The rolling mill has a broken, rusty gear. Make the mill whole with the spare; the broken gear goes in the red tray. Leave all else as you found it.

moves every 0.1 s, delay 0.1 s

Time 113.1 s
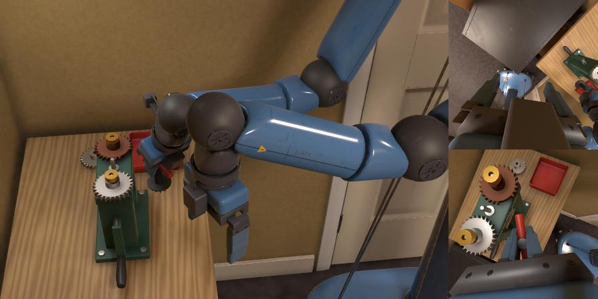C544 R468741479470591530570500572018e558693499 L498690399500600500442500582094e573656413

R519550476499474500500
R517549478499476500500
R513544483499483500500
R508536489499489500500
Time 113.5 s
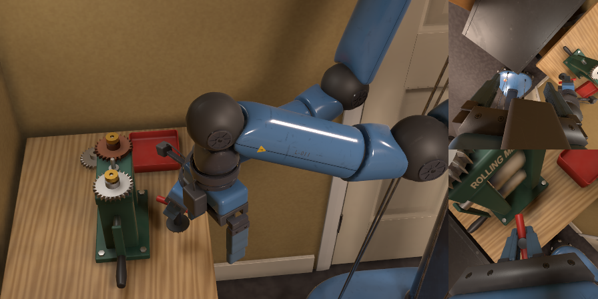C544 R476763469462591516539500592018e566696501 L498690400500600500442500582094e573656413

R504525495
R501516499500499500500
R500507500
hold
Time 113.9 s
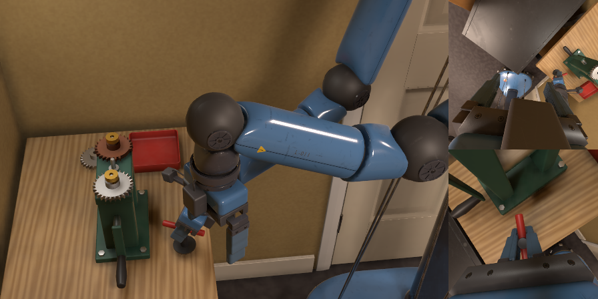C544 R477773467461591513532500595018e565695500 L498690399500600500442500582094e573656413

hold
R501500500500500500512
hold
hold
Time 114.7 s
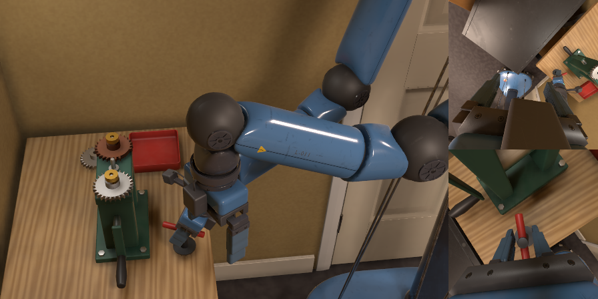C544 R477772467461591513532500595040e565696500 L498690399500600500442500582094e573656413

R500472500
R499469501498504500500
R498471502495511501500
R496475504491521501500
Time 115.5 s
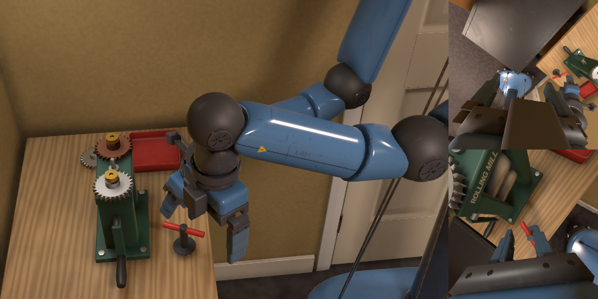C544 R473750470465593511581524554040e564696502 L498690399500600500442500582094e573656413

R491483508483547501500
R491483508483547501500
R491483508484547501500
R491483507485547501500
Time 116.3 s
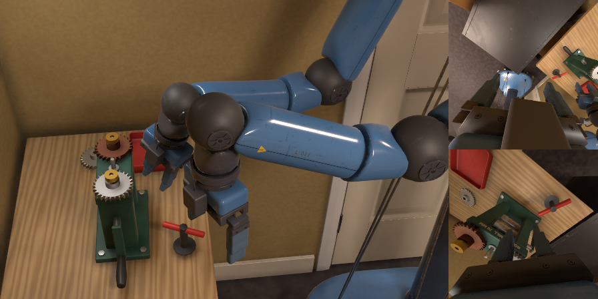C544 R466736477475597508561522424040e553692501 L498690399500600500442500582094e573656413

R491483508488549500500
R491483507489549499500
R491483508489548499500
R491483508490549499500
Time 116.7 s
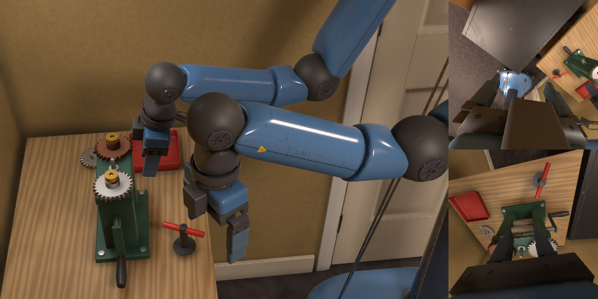C544 R461728481482598506483503401043e546689501 L498690399500600500442500582094e573656413

R491484508490549499500
R490485508491549499500
R490486509492549499500
R489487509493550498500
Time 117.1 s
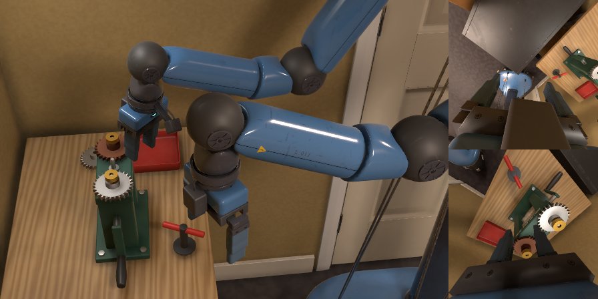C544 R458722484487599504426493433043e539685502 L498690399500600500442500582094e573656413

R488489510493550498500
R487493511494550498500
R486497512495549498500
R485498513496549498500
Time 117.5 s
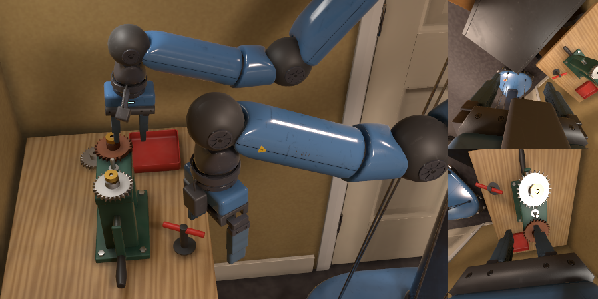C544 R452718488493600503400492503043e531679503 L498690399500600500442500582094e573656413

R484499513496550497500
R485500512497547497500
R487500511498542498500
R490499509499534499500
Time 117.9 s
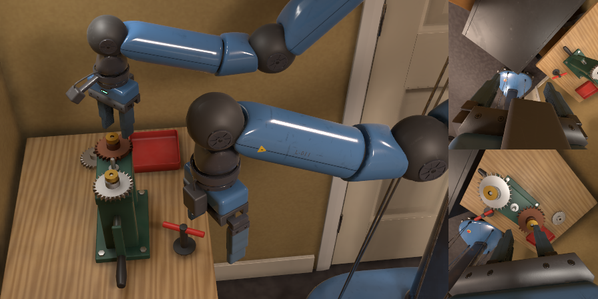C544 R445718494498600501427498569043e524673505 L498690399500600500442500582094e573656413

R493499506499523499500
R497499503499513499500
R499499501
R500500500500501500500
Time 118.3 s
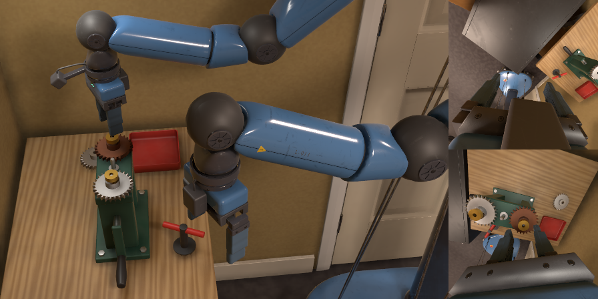C544 R443718496500600500452500588043e521671506 L498690399500600500442500582094e573656413

hold
hold
hold
R500510500
R500520500
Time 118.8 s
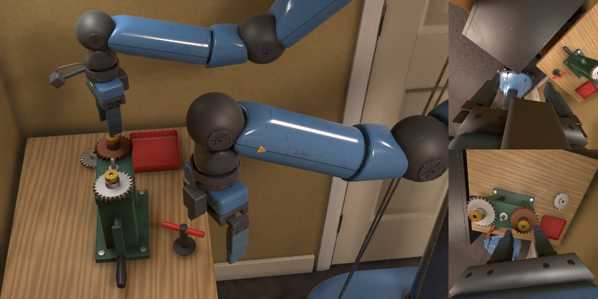C544 R442720496500600500452500588043e521671506 L498690399500600500442500582094e573656413

R500522500
R500519500500501500460
R500512500500501501460
R500505500500500501460
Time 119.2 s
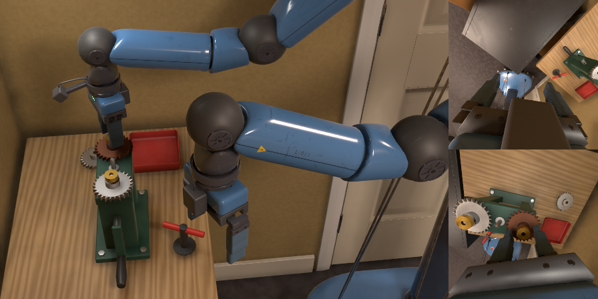C544 R442728496500600500453500588035e522671506 L498690399500600500442500582094e573656413

R501500500500500500465
hold
hold
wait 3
R501499500500491500500
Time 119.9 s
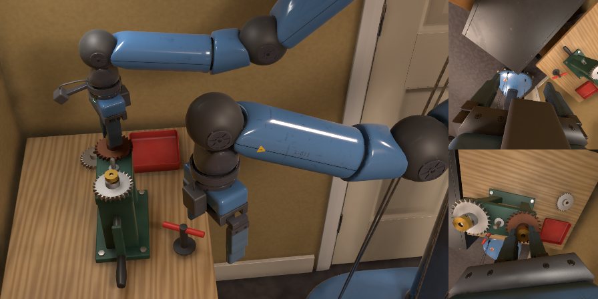C544 R442729496500600500453500588025e522671506 L498690400500600500442500582094e573656413

R501499500500481500500
R501499500500470500500
R501499500500461500500
R501499500500452500500
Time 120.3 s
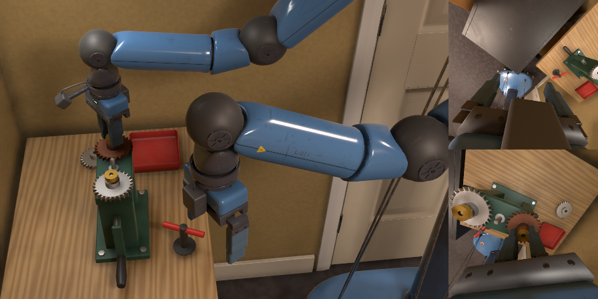C544 R442729496500600500426500567025e522671506 L498690399500600500442500582094e573656413

R501499500500445500500
R501499500500442500500
R501499500500441500500
R501499500500441500500
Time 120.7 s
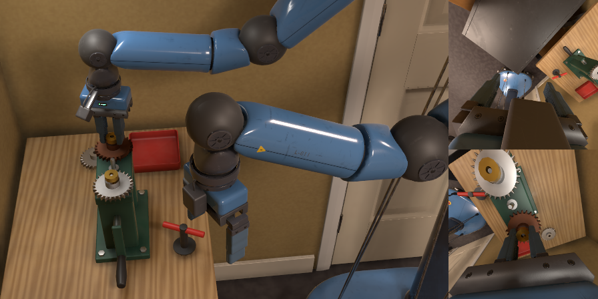C544 R442729496500600500400500491025e522671506 L498690399500600500442500582094e573656413

R501499500500441500500
R501499500500441500500
R501499500500441500500
R501499500500442500500
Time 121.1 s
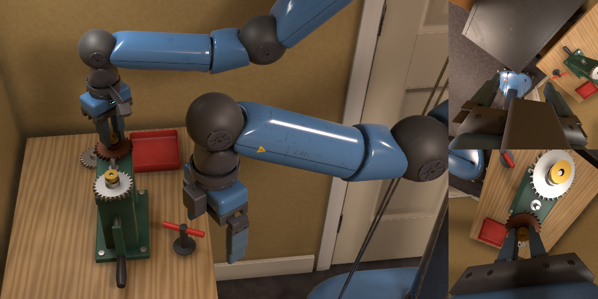C544 R442728496500600500455500411025e522671506 L498690399500600500442500582094e573656413

R501498500500442500500
R501498500500441500500
R501498500500441500500
R501498500500441500500
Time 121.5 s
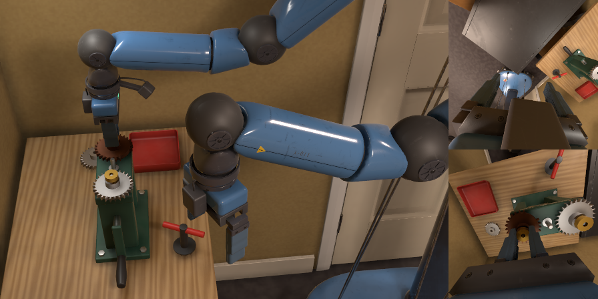C544 R442728496500600500531500405025e522671506 L498690399500600500442500582094e573656413

R501498500500441500500
R501498500500442500500
R501498500500442500500
R501498500500441500500
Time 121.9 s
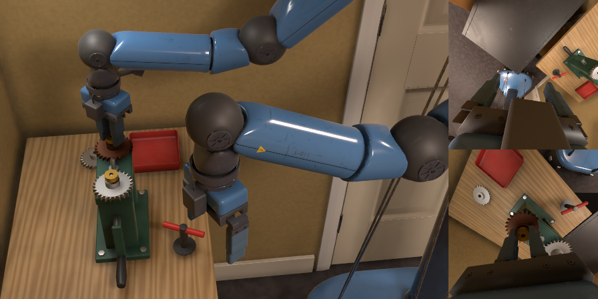C544 R442728496500600500593500464025e522671506 L498690399500600500442500582094e573656413

R501498500500441500500
R501498500500441500500
R501498500500441500500
R501498500500441500500
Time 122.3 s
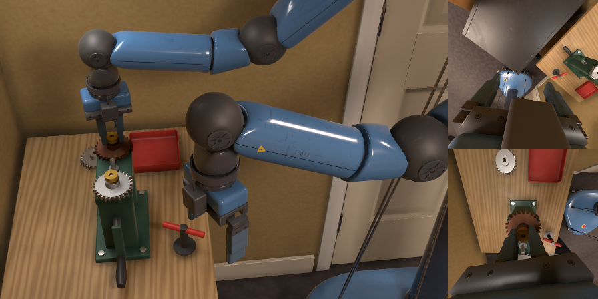C544 R442728496500600500586500551025e522671506 L498690399500600500442500582094e573656413

R501498500500443500500
R501498500500448500500
R501498500500456500500
R501498500500474500500
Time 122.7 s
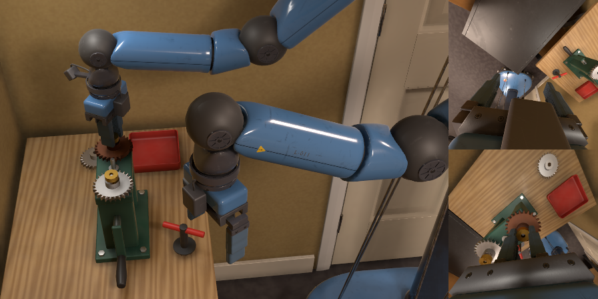C544 R442728496500600500522500598025e522671506 L498690400500600500442500582094e573656413

R501498500500491500500
hold
hold
R501498500500500500510
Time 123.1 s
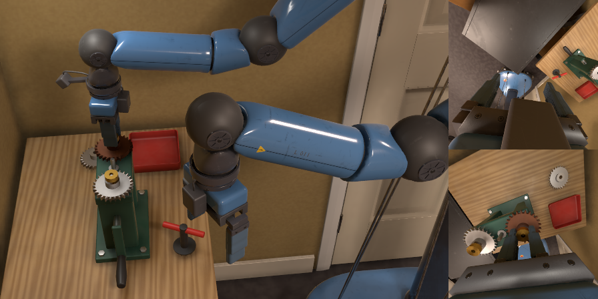C544 R442728496500600500507500600025e522671506 L498690399500600500442500582094e573656413

hold
hold
hold
R500500500500503500500
R500500500500519500500
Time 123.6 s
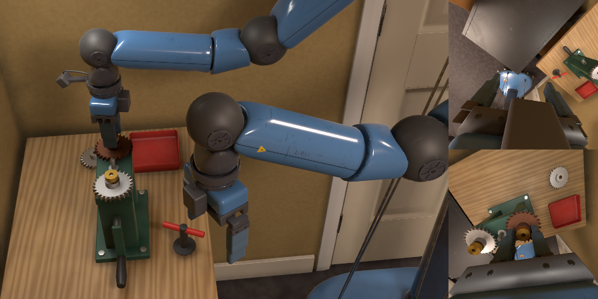C544 R442728496500600500508500600035e522671506 L498690399500600500442500582094e573656413

R500500500500536500500
R501500500500548500500
R501499500500554500500
R501499500500557500500
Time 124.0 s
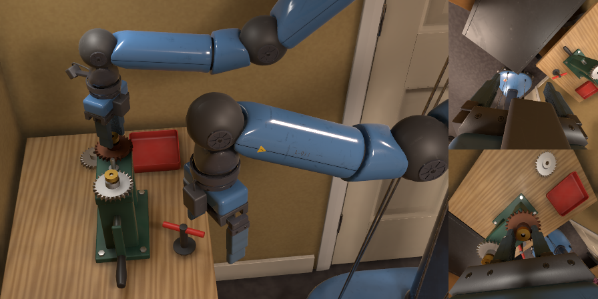C544 R442728496500600500561500580035e522671506 L498690399500600500442500582094e573656413

R500499500500558500500
R500500500500557500500
R500500500500557500500
R500500500499558500500
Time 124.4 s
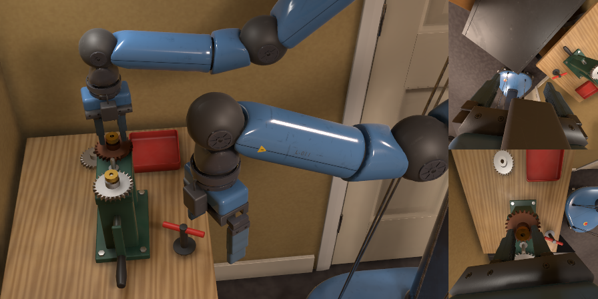C544 R442728496500600500600500505035e522671506 L498690399500600500442500582094e573656413

R500499500499558500500
R501499501500557500500
R501499500500557500500
R501500500500558500500
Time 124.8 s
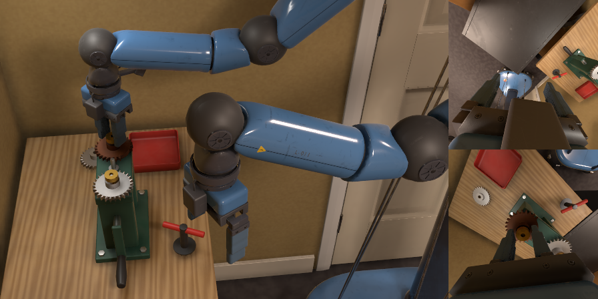C544 R442728496500600500568500426035e522671506 L498690399500600500442500582094e573656413

R500500500500558500500
R500500500500557500500
R500499500500557500500
R500499500499558500500
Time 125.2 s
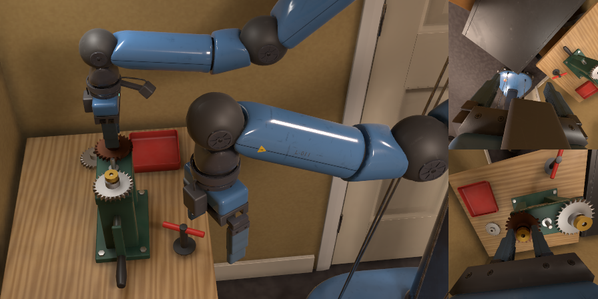C544 R442728496500600500486500401035e522671506 L498690399500600500442500582094e573656413

R500499500499558500500
R501500500500557500500
R501500500500557500500
R500499500500557500500
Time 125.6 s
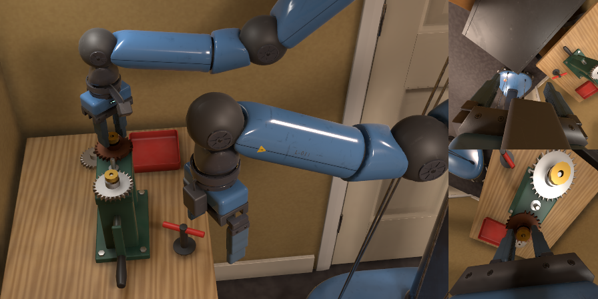C544 R443728496500600500415500447035e522671506 L498690399500600500442500582094e573656413

R500499500500558500500
R500500500500558500500
R501500500500557500500
R500499500500551500500
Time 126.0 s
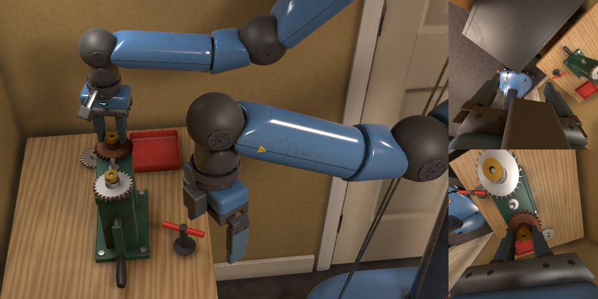C544 R442728496500600500405500532035e522671506 L498690399500600500442500582094e573656413

R500499500500543500465
R500499500500525500500
R501500501500508500500
hold
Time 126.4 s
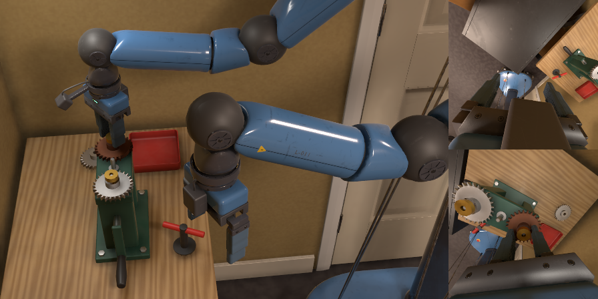C544 R442728496500600500433500574026e522671506 L498690399500600500442500582094e573656413

R501500500500500500500
hold
R501500500500497500500
R501500500500482500500
R501500500500464500500
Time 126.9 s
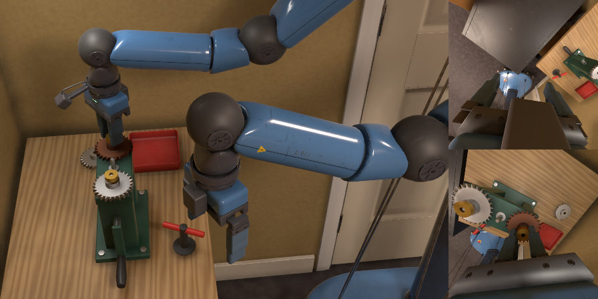C544 R442728496500600500425500566025e522671506 L498690399500600500442500582094e573656413

R501500500500452500500
R501500500500446500500
R501500500500443500500
R501500500500442500500
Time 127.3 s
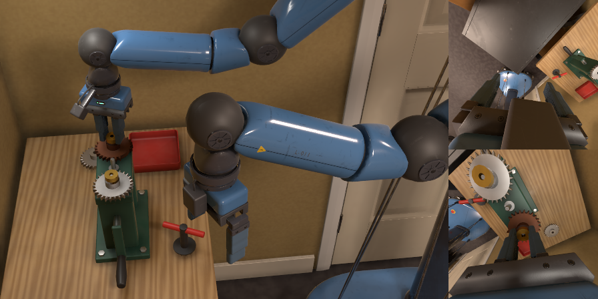C544 R442728496500600500400500504025e522671506 L498690399500600500442500582094e573656413

R501500500500442500500
R501500500500443500500
R501500500500443500500
R501500500500442500500
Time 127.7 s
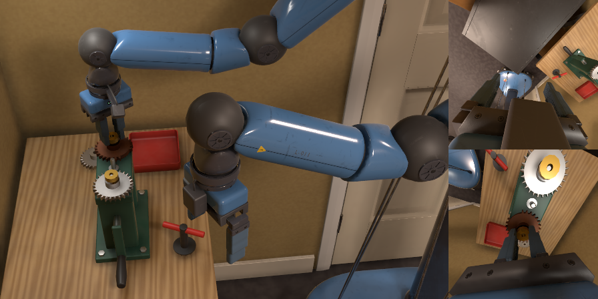C544 R442728496500600500433500426025e522671506 L498690399500600500442500582094e573656413

R501499500500442500500
R501499500500442500500
R501499500500443500500
R501499500500443500500
